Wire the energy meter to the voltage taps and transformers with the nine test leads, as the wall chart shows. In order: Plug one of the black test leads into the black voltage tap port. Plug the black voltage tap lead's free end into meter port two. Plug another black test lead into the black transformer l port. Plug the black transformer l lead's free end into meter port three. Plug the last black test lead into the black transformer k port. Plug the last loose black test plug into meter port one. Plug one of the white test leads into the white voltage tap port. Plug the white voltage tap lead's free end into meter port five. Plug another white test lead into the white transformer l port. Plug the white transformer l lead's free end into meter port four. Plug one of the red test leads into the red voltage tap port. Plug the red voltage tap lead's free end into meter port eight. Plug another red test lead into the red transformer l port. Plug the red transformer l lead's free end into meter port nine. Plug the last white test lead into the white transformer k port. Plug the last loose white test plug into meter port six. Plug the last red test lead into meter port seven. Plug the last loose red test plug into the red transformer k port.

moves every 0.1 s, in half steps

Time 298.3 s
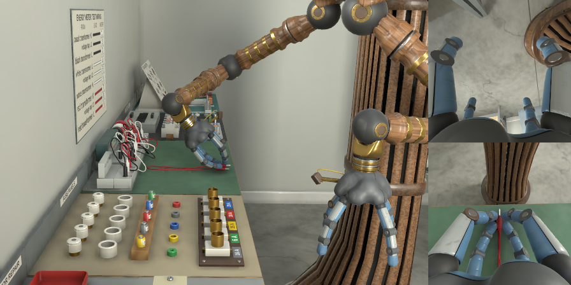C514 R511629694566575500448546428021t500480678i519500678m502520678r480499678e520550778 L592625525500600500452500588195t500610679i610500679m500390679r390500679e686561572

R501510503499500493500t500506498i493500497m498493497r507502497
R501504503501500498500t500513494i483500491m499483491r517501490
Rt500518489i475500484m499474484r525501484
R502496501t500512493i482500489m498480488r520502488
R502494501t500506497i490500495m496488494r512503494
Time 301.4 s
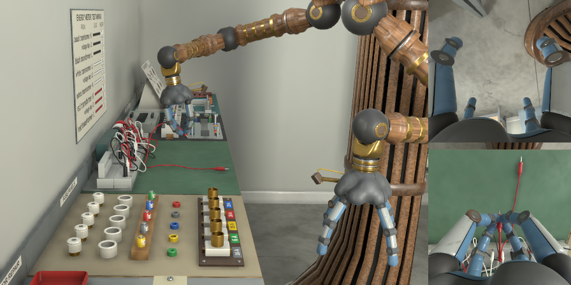C514 R473603711517599498433510427008t500488675i511500675m502516676r484498676e517521798 L592625525500600500452500588195t500610679i610500679m500390679r390500679e686561572

R442484523497500539500e518482533
R442486523498500537500
R442488523498500537500
R442490523497500539500
R443494525497500539500
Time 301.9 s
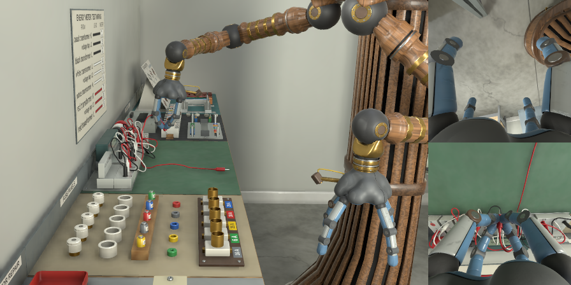C514 R454600717482598496434484427008t500488676i511500675m502516676r484498676e523519806 L592625525500600500452500588195t500610679i610500679m500390679r390500679e686561572

R443496525497500539500e527508526
R443500525498500540500t500511493i483498489r526508483e528512524
R442506527498500540500e531526522
R436522529498500537500e531540515
R436536529498500533500e528548507
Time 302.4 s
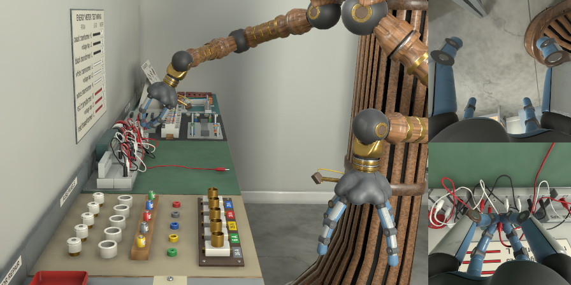C514 R436603724449586494444461427008t500488676i511500675m502516676r484498676e530524812 L592625525500600500452500588195t500610679i610500679m500390679r390500679e686561572

R451550523497500521500e518544496
R469556515t500513492i480500487m498476485r524502485
R486548508501500503500
R498534503
R502516501
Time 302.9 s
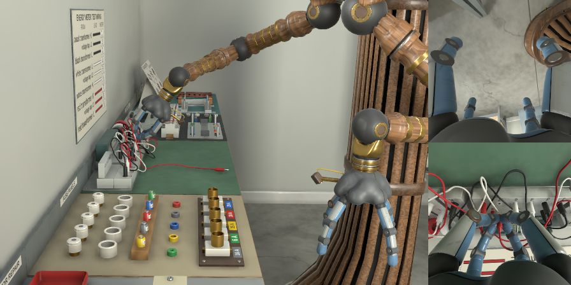C514 R429614727444582493447458427008t500488676i511500675m503515676r484497676e533532810 L592625525500600500452500588195t500610679i610500679m500390679r390500679e686561572

hold
R503500502
hold
hold
hold
R502500497499492497500
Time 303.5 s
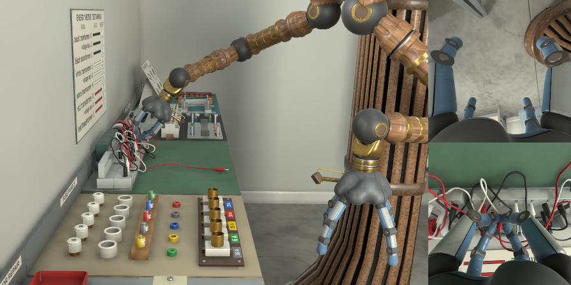C514 R429615727444582493447458427008t500488676i511500675m503515676r484497676e533533810 L592625525500600500452500588195t500610679i610500679m500390679r390500679e686561572

R501502494501482494500
R503506495503476495500
R505508496501474498500
R503508499498474499500
R501508503498478499500
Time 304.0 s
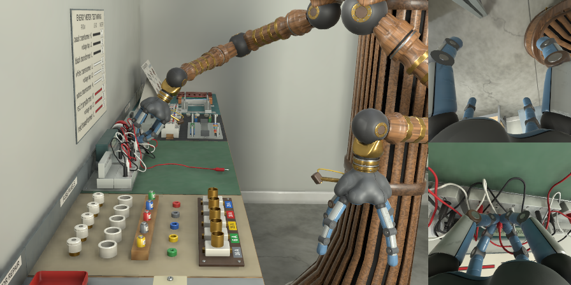C514 R429617725449584483462460417008t500488676i511500675m503515676r484497676e532528812 L592625525500600500452500588195t500610679i610500679m500390679r390500679e686561572

R501504507500488500500e495482504
R501500507500496500500
R499500506
R499498506
R502498505
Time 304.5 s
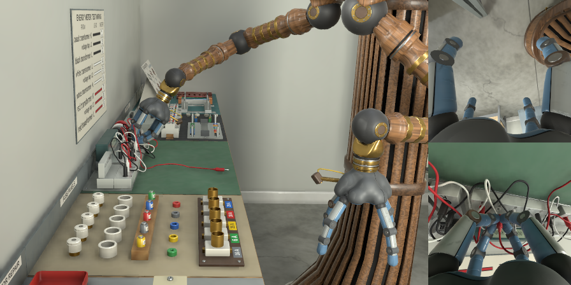C514 R429618727450584480467460415008t500488676i511500675m503515676r484497676e532525813 L592625525500600500452500588195t500610679i610500679m500390679r390500679e686561572

R503500504
R502504501
R502508501
R502506501
hold
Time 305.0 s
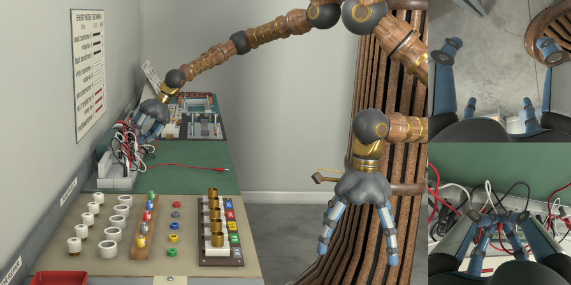C514 R429619727450584480466460415008t500488676i511500675m503515676r484497676e532526813 L592625525500600500452500588195t500610679i610500679m500390679r390500679e686561572

Rt500508495i486500491m497483490r517503490
Ri487500492m497484491r516503491
Rt500510494i484500490m497481489r519503489
Rt500512493i482500488m497478487r522503487
R502500501500498500500t500514491i479500486m497476484r525503484
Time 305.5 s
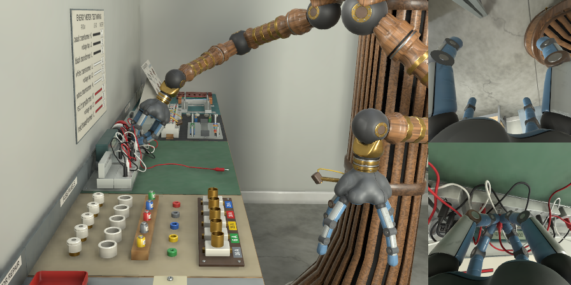C514 R429619727450584480466460415009t500487676i511500675m503515677r484497677e532526813 L592625525500600500452500588195t500610679i610500679m500390679r390500679e686561572

R501502503500486500500
R501502503500476500500m497476484
R501504503500482500500
R502508501500496500500
R503508499500512500500
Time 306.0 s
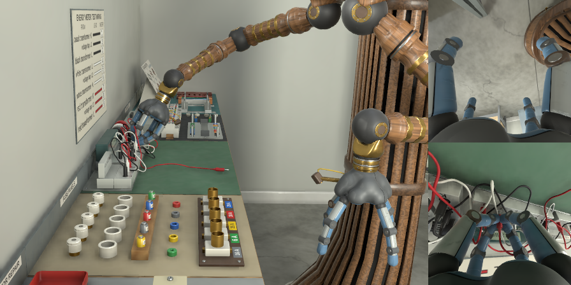C514 R429620727453584474477460411008t500488676i511500675m503515677r484497677e531522814 L592625525500600500452500588195t500610679i610500679m500390679r390500679e686561572

R501510498500526500500
R502510497500534500500
R502504497500536500500e502544480
R502502497500538500500
R502502497499538502500e494538474
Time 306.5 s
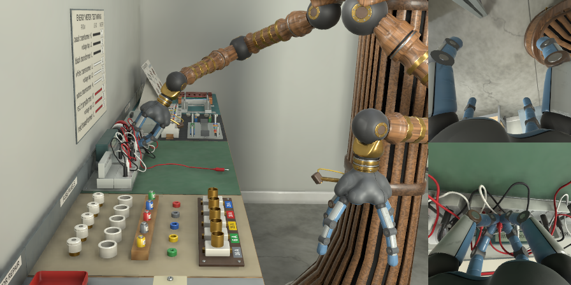C514 R429621727448584487455460420008t500488676i511500675m503515677r484497677e532533810 L592625525500600500452500588195t500610679i610500679m500390679r390500679e686561572

R502502497501538503500
R500502496502538501500
R500502496500538500500
R500502496500538500500
R501502498502540501500e479522459
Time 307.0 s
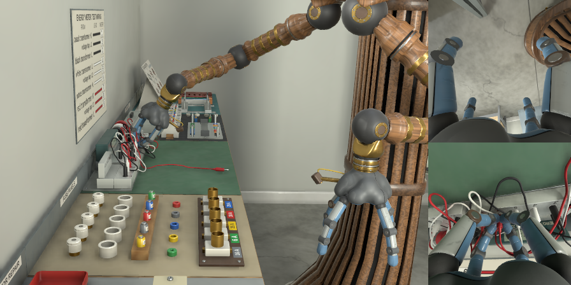C514 R429621726447584507429460443008t500488676i511500675m503515677r484498677e530541802 L592625525500600500452500588195t500610679i610500679m500390679r390500679e686561571

R501502498502536501500
R501502498500522500500
R502500501500510500500
hold
hold
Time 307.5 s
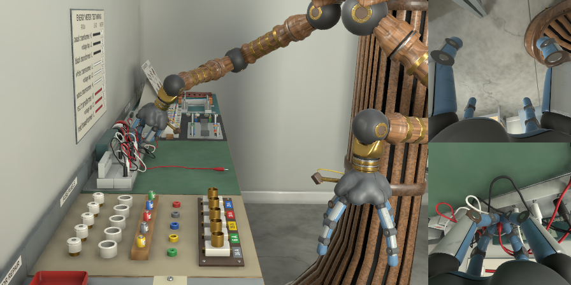C514 R429621726449584517420460456008t500488676i511500675m503515677r484497677e527544796 L592625525500600500452500588195t500610679i610500679m500390679r390500679e686561572

hold
R501502503
R501504503
R501508503
R501512503
R501516503
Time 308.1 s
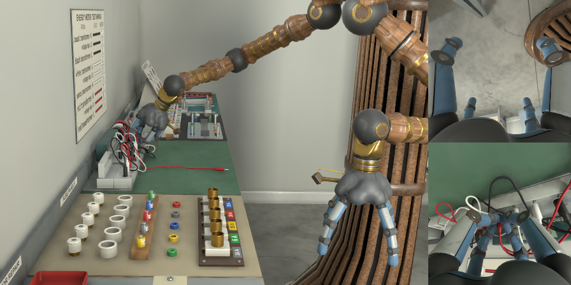C514 R429621726449584517420460456008t500488675i511500675m503515677r484498677e527544796 L592625525500600500452500588195t500610679i610500679m500390679r390500679e686561572

R501518503
R501520503
hold
hold
hold
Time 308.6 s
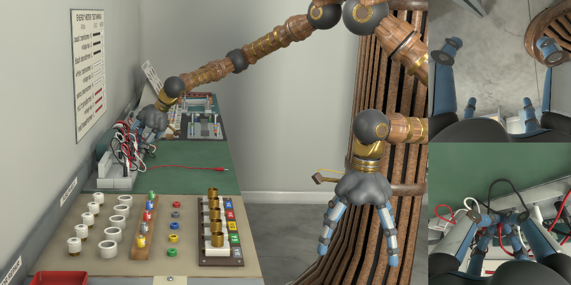C514 R429622726449584517420460456007t500489675i511501675m503516677r484498677e527545796 L592625525500600500452500588195t500610679i610500679m500390679r390500679e685561571

hold
hold
R501508503t500512493i480499487r524502485
R501506503t500505496i489499492m497484490r516502490
R501504503t500492501i505499500m497501498r500502498
R503502504t500483504i517499504m497512502r488503502
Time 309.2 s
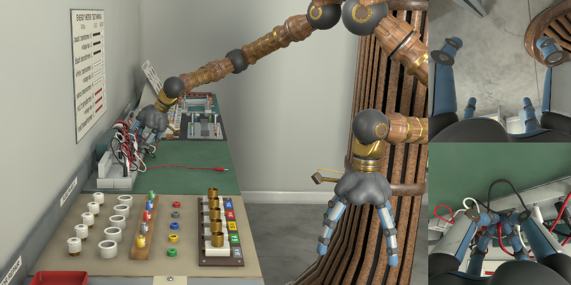C514 R429623726449584517420460456013t500485675i513501674m503517676r483498676e527545796 L592625525500600500452500588195t500610679i610500679m500390679r390500679e685561571

R503496504t500482505i519499505m497514503r486503503
R504490505t500484505i519499505m497514503r484503504
R504482505t500485505i516499504m499510502r484503504
R503472502t500493503i507500502m500503500r492500503
R507454499t500508497i490500496m500488495r507499497e494478510
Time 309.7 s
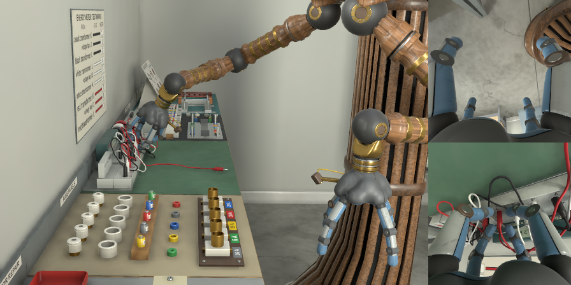C514 R430618726449584517420460456043t500468680i532500679m500531679r472501678e527544797 L592625525500600500452500588195t500610679i610500679m500390679r390500679e686561572

R519442495499498497500t500524489i468500484m500469484r528499485e493472512
R541442484498496487500t500532481i456500471m500457472r542500471e492474510
R559454471496494477500t500524484i466500475m500466475r534500475e490476506
R569472465495492472500t500487508i517501510m500516510r483501510e489484499
R571488466493492467500e491492495
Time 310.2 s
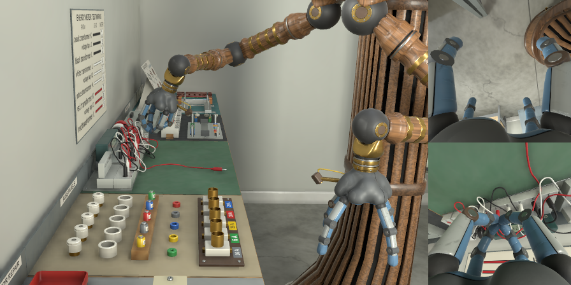C514 R444607719463592512416472453012t500483675i514499673m500514673r487499673e525538799 L592625525500600500452500588195t500610679i610500679m500390679r390500679e686561572

R571500466493490464500i516501509e490498490
R572504465493490464500e490502485
R572506465494490465500
R572510465494490465500
R569512465493490464500
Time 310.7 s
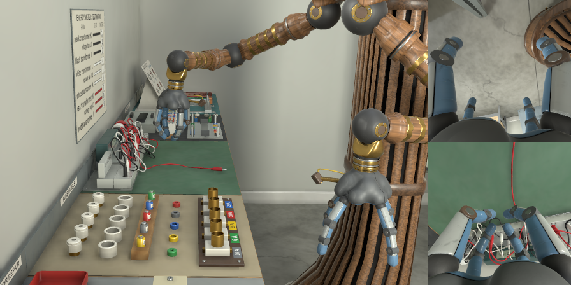C514 R464609709494600504416497446032t500474679i526500679m500525679r475500679e524539796 L592625525500600500452500588195t500610679i610500679m500390679r390500679e686561572

R567514466493490464500
R567516466493490464500e490516472
R569518467494490465500e490516472
R566522468493490467500e494522469
R563524469493492467500e497528469
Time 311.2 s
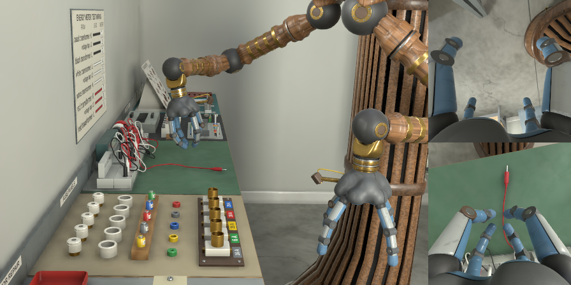C514 R483614700526597498424519437032t500474679i526500679m500526679r475500679e522544789 L592625525500600500452500588195t500610679i610500679m500390679r390500679e686561572

R557524472494494474500e499526472
R550524475496494482500
R540520481499496490500
R529516489
R516508495
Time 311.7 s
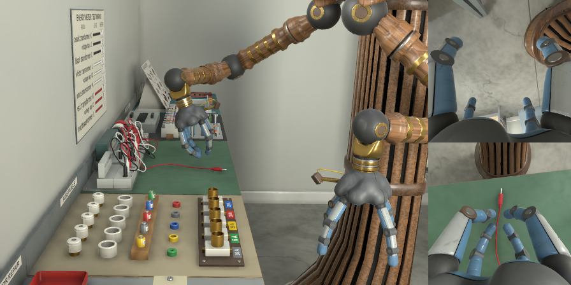C514 R494619694537593498429527434032t500474679i526500679m500526679r475500679e523550784 L592625525500600500452500588195t500610679i610500679m500390679r390500679e686561572

hold
hold
R509498500497502496500
R518498501498502492500
R522500501498502487500
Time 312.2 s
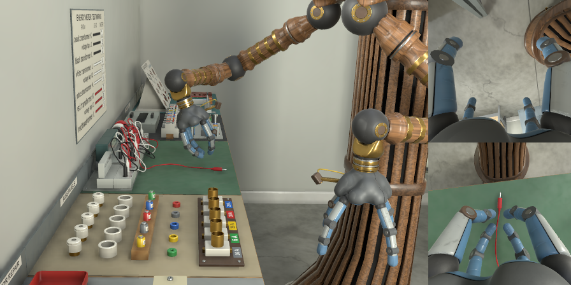C514 R497619693541591496430529435032t500474679i526500679m500526679r475500679e524551784 L592625525500600500452500588195t500610679i610500679m500390679r390500679e686561572

R525500500498504483500e492492498
R528502499498506478500e487482499
R528504499497506476500e494496494
R529510498497506473500e503516486
R530516499495506472500e509524484
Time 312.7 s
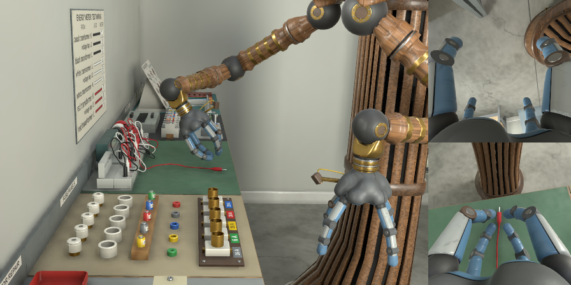C514 R505621692560580491434542438032t500474679i526500679m500526679r475500679e523551783 L592625525500600500452500588195t500610679i610500679m500390679r390500679e686561572

R525528500496506477500
R518538501497504485500
R509540500499502493500
R503536502501500498500
R503526502500500500500
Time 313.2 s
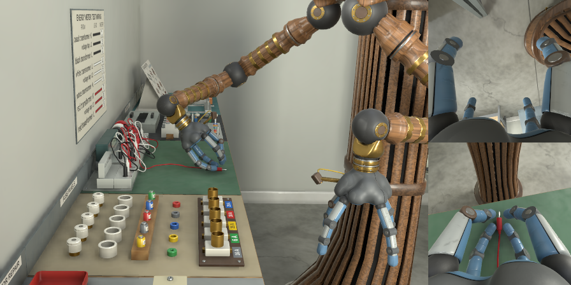C514 R508630692568573489438549439032t500474679i526500679m500526679r475500679e526557779 L592625525500600500452500588195t500610679i610500679m500390679r390500679e686561572

R502516501t500503500i498500500m500497500r503500500
R502508501t500506500i495500500m500495500r505500500
Rm499496500
R503504502t500506500i495500500m499496500r504501500
R503504502t500506500i495500500m499496500r504501500
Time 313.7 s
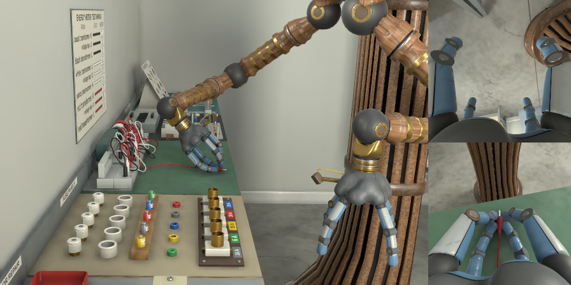C514 R508632692567573488437548439018t500482679i520500679m502520679r481498678e526558778 L592625525500600500452500588195t500610679i610500679m500390679r390500679e686561572

R503504502t500506500i495500500m498501501r499502501
R503506502t500505500i495500500
Ri495500499m498502500
Rt500502499i498500499m497499500r501503500
Rt500504497i495500497m497495498r505503498
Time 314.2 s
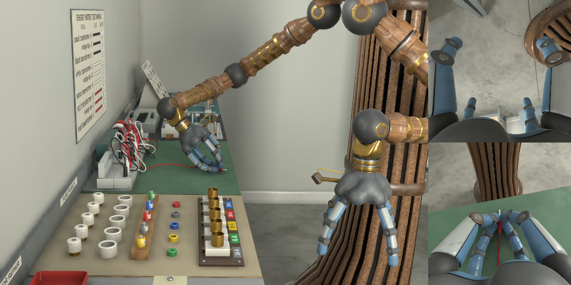C514 R508632692567573488437548439010t500488679i514500678m503518678r482497678e526558778 L592625525500600500452500588195t500610679i610500679m500390679r390500679e686561572

Rt500504497i495500496m497493497r506503497
Ri495500497r506503497
Rt500500499i499500500m497498499r502503499
Rt500499500
Rt500502499i496499498m497495498r505503498
hold
R503500502
R505492503
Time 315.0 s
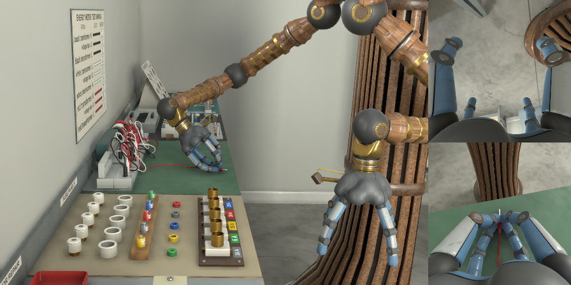C514 R508632692567573489437548439007t500490677i512501677m503517678r483497678e526559778 L592625525500600500452500588195t500610679i610500679m500390679r390500679e686561572

R507484504
R510476508502496501500e491484509
R513474509504490505500t500500501i500499500m497498499r502503499e478466511
R514478508506482506500t500500501e465452501
R514484508510478508500t500501500e463456489
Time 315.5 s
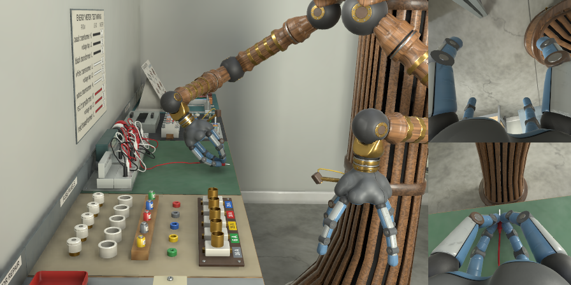C514 R511627694565576498442548435009t500489678i513501677m503517678r483497678e522552780 L592625525500600500452500588195t500610679i610500679m500390679r390500679e686561572

R515490506511472509500t500501499e460458478
R515492506513468509500e450444470
R515492506515468510500e453446465
R517492507515468510500e463458464
R519494506513466509500e460450457
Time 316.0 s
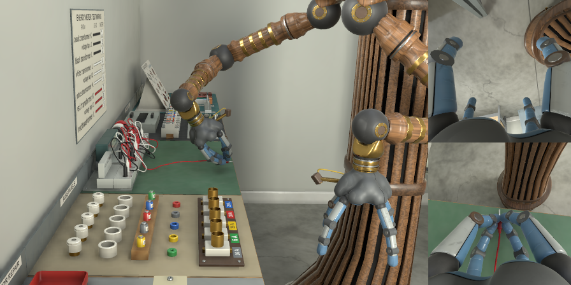C514 R514626696556580524456552427008t500490678i513501677m503517678r483497678e511539773 L592625525500600500452500588195t500610679i610500679m500390679r390500679e686561572

R518496508514466512500e457444453
R517496510514468512500e466458454
R517496510515468510500
R517498510515468510500
R520500509513466509500e478472444
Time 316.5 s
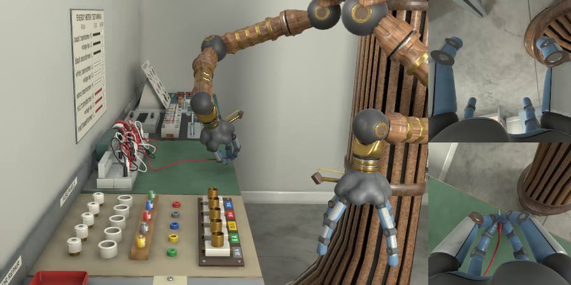C514 R518625699533579551476560423009t500490678i513501677m503517678r483497678e503529760 L592625525500600500452500588195t500610679i610500679m500390679r390500679e686561572

R520498509512466511500e472452432
R517498510514468512500e477460435
R519500511515468510500e487484440
R519502511515468510500e493494443
R519502511514466512500e495498443
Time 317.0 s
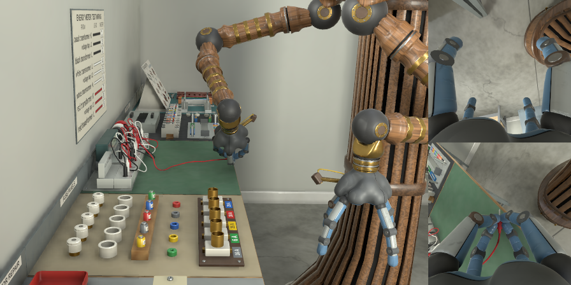C514 R522625702506573568493568427009t500490678i513501677m503517678r483497678e498521744 L592625525500600500452500588195t500610679i610500679m500390679r390500679e686561572

R519502511514466512500e496498441
R520502513515468510500e499500440
R520504513515468510500e503504437
R519504511515466510500e502486414
R518504512514466512500e504482406
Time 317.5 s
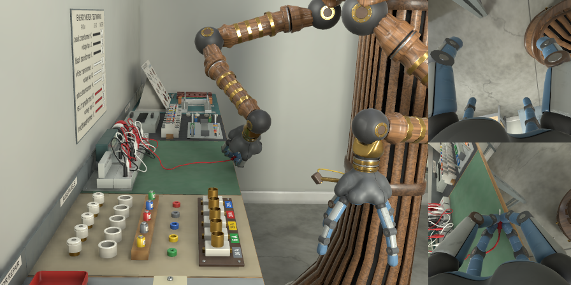C514 R525626706475562574508578438009t500490678i513501677m503517678r483497678e497520726 L592625525500600500452500588195t500610679i610500679m500390679r390500679e686561572

R517504511512468511500e511498422
R518508512513470509500e517518436
R519508515513472509500e519522442
R517512514511474509500e519528453
R515520515506482506500e517528469
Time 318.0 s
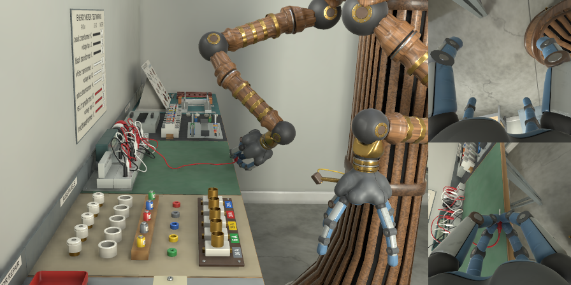C514 R529628709450551570516585450009t500490678i513501677m503517678r483497678e502524708 L592625525500600500452500588195t500610679i610500679m500390679r390500679e686561572

R515530515503492504500
R508528511
R499520506
R496510503
hold
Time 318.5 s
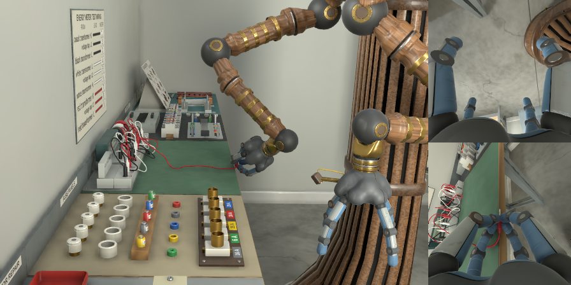C514 R529634710448549570516586451009t500490678i513501677m503517678r483497678e504529706 L592625525500600500452500588195t500610679i610500679m500390679r390500679e686561572

hold
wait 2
Rt500500499
R500502500t500497500i502499500m497499499r501503499
R497504498t500492501i506499501m497502500r498503500
R496506500t500491502i507500502m498503501r497503501
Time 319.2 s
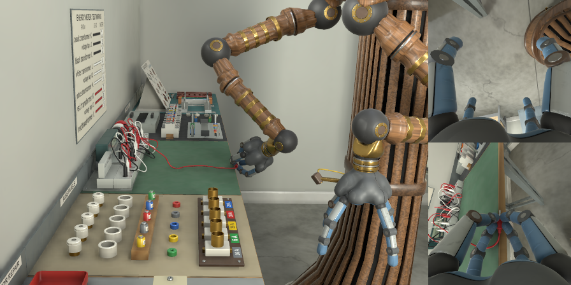C514 R529635710448550570516586451015t500484678i517500678m503519678r482498678e504529706 L592625525500600500452500588195t500610679i610500679m500390679r390500679e686561572

R494506499t500493501m497503501
R491506500r497503501
R496504500i501500500m496501500
Rm497500500
Rm499499500r496504502
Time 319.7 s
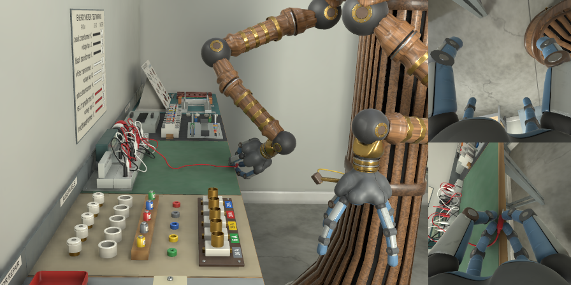C514 R527636709448549570516586451023t500479679i520500679m499522679r481498678e504529706 L592625525500600500452500588195t500610679i610500679m500390679r390500679e686561572

Rt500502500i498500500m500497500r499503502
R499502502t500504498i493500496m501493496r504503498
Rt500511494i483500490m501483490r514502492
Rt500515491i476500485m500476485r522503486
Rt500513492i479500487m499478486r522503486
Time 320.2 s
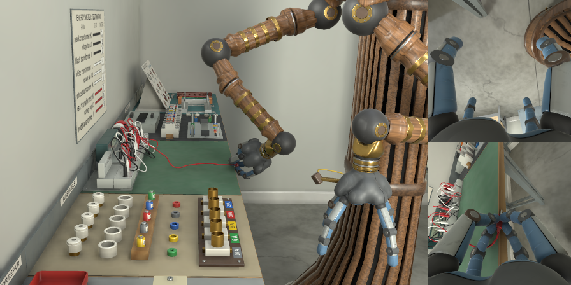C514 R527636709448550570516586451009t500487675i515499676m501516676r485496676e504529706 L592625525500600500452500588195t500610679i610500679m500390679r390500679e686561572

Rt500511493i477501485m499477485r522504486
R502498501
R503494502
R508490502
R512486502
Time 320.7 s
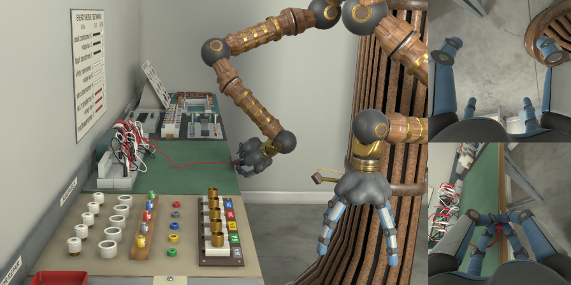C514 R528635709448550570516586451008t500488674i514499675m502515676r485496675e504529706 L592625525500600500452500588195t500610679i610500679m500390679r390500679e686561572

R512482502
R507472499
R499464497e492472493
R495462497e491454479
R491462500e493446471
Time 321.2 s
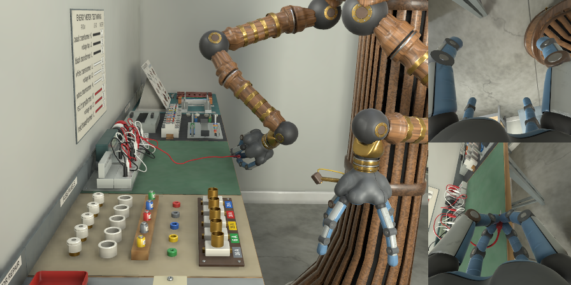C514 R528627709448550569516585451008t500488674i514499675m502515676r485496675e502523705 L592625525500600500452500588195t500610679i610500679m500390679r390500679e686561572

R495476502e496462477
R499492502e500490491
hold
hold
hold
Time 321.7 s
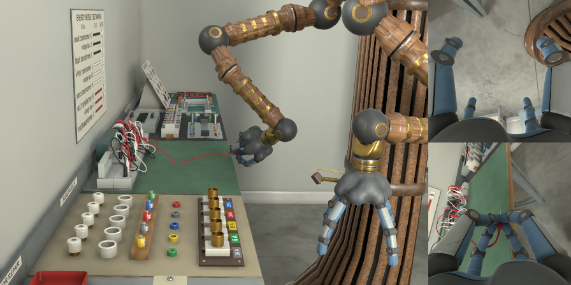C514 R527624709448550570516586451008t500488674i514499675m502515676r485496675e502518702 L592625525500600500452500588195t500610679i610500679m500390679r390500679e686561572

hold
R500484504
R493470508
R479462521
R465458535495504502500
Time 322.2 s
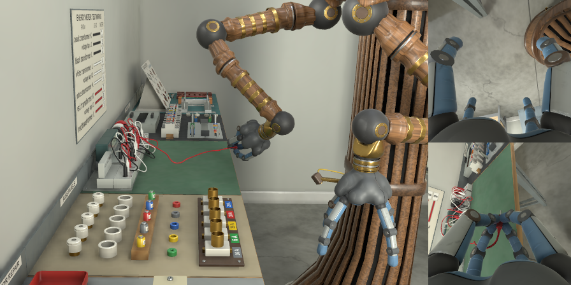C514 R524618712448550569516585450008t500488674i514499675m502515676r485496675e500513705 L592625525500600500452500588195t500610679i610500679m500390679r390500679e686561572

R449458552486510504500e471426573
R437462561481514505500
R433470563476516507500
R436476563472518510500
R438478562472520510500e498426615
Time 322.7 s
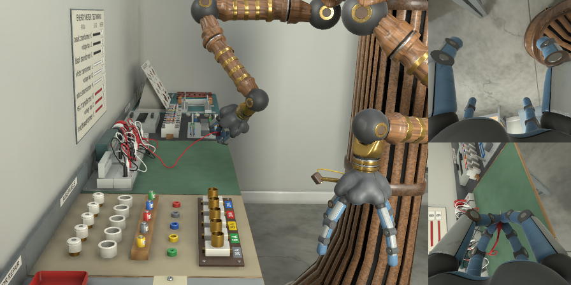C514 R507610728455562564502573431008t500488674i514499675m502515676r485496675e493492733 L592625525500600500452500588195t500610679i610500679m500390679r390500679e686561572

R438480559470520509500e508424618
R438480559469518510500e517430622
R437482561469518510500e527436620
R436484563470518509500e535438618
R434484562470518509500e543442613
